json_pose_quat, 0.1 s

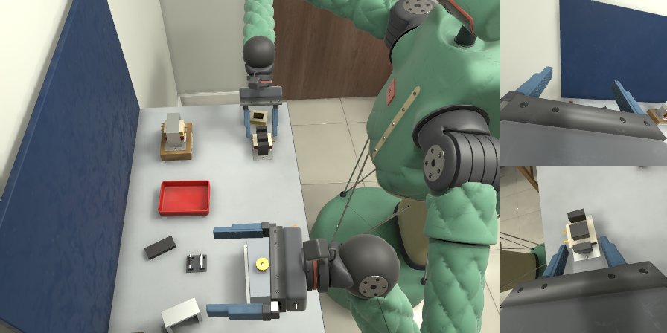R 492 21 28, -5 65 -76, 100 7 0, 61. L 558 528 301, 100 1 -7, 1 -100 -9, 110. Camera 510 755 852, 1 -60 -80, -100 -2 0
{"right": {"position": [0.492, 0.021, 0.028], "rotation": [0.257, -0.639, -0.685, -0.237], "gripper": 0.061}, "left": {"position": [0.558, 0.528, 0.301], "rotation": [0.033, -0.732, 0.027, -0.680], "gripper": 0.110}}

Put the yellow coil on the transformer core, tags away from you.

{"right": {"position": [0.492, 0.017, 0.039], "rotation": [0.256, -0.641, -0.684, -0.237], "gripper": 0.062}, "left": {"rotation": [0.034, -0.731, 0.028, -0.681]}}
